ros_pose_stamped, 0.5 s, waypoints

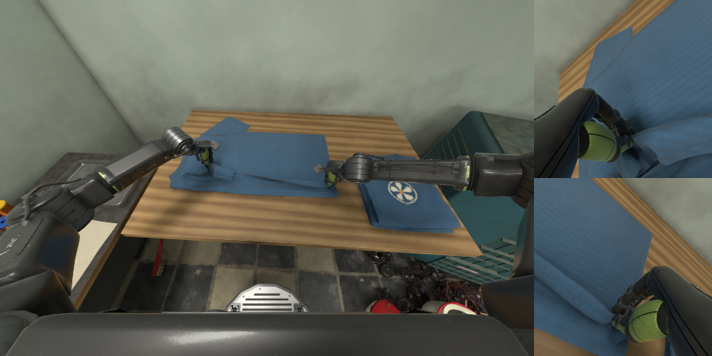R 517 -238 40, 0 0 -100, 100 -7 0, 0, tips 15 38 124, 21 52 126, 6 51 125, -12 47 122, -28 49 109. L 608 241 55, -1 0 -100, -100 7 1, 0, tips 14 -41 124, 22 -51 126, 5 -50 125, -12 -47 122, -28 -49 109. Base. Head 0 52. Camera 99 0 595, 62 0 -79, 0 -100 0
right_pose: {position: {x: 0.5167, y: -0.2381, z: 0.0400}, orientation: {x: 0.731, y: 0.683, z: 0.000, w: 0.003}}
right_gripper: {position: 0.0000}
right_thumb: {thumb_x: 0.0152, thumb_y: 0.0382, thumb_z: 0.1243}
right_index: {index_x: 0.0209, index_y: 0.0523, index_z: 0.1257}
right_middle: {middle_x: 0.0061, middle_y: 0.0506, middle_z: 0.1254}
right_ring: {ring_x: -0.0124, ring_y: 0.0473, ring_z: 0.1220}
right_little: {little_x: -0.0281, little_y: 0.0490, little_z: 0.1095}
left_pose: {position: {x: 0.6076, y: 0.2405, z: 0.0555}, orientation: {x: 0.682, y: -0.732, z: -0.005, w: 0.002}}
left_gripper: {position: 0.0000}
left_thumb: {thumb_x: 0.0144, thumb_y: -0.0405, thumb_z: 0.1243}
left_index: {index_x: 0.0219, index_y: -0.0507, index_z: 0.1258}
left_middle: {middle_x: 0.0055, middle_y: -0.0503, middle_z: 0.1252}
left_ring: {ring_x: -0.0124, ring_y: -0.0467, ring_z: 0.1219}
left_little: {little_x: -0.0281, little_y: -0.0490, little_z: 0.1095}
base: {forward: 0.0000, left: 0.0000, turn_left: 0.000}
head: {pan: 0.001, tilt: 0.902}

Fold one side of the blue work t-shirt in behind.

right_pose: {position: {x: 0.5223, y: -0.2384, z: 0.0315}, orientation: {x: 0.731, y: 0.683, z: 0.001, w: 0.004}}
right_thumb: {thumb_x: 0.0216, thumb_y: 0.0811, thumb_z: 0.0984}
right_index: {index_x: 0.0189, index_y: 0.0273, index_z: 0.1124}
right_middle: {middle_x: 0.0047, middle_y: 0.0381, middle_z: 0.1181}
right_ring: {ring_x: -0.0124, ring_y: 0.0472, ring_z: 0.1220}
right_little: {little_x: -0.0280, little_y: 0.0490, little_z: 0.1095}
left_pose: {position: {x: 0.6184, y: 0.2398, z: 0.0299}, orientation: {x: 0.682, y: -0.731, z: -0.004, w: 0.001}}
left_thumb: {thumb_x: 0.0216, thumb_y: -0.0840, thumb_z: 0.0972}
left_index: {index_x: 0.0179, index_y: -0.0228, index_z: 0.1116}
left_middle: {middle_x: 0.0049, middle_y: -0.0378, middle_z: 0.1182}
left_ring: {ring_x: -0.0124, ring_y: -0.0466, ring_z: 0.1219}
left_little: {little_x: -0.0280, little_y: -0.0490, little_z: 0.1095}
base: {forward: 0.0000, left: -0.0001, turn_left: 0.000}
